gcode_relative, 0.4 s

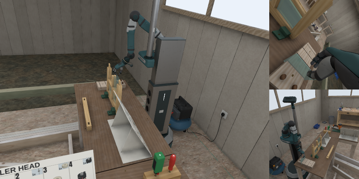R 170 383 137, 22 0 -97, 0 100 0, 21, tips 15 29 125, 22 65 125, 4 65 125. Base. Camera -1471 864 929, 81 -34 -49, -34 -94 9

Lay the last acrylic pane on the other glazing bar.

G91 G1 X-2.7 Y1.4 Z-29.2 A-0.2 B0.2 C0.3 S6.2
M100 (thumb) 0.1 5.0 0.0
M100 (index) 0.0 -5.6 0.1
M100 (middle) 0.0 -5.3 0.1
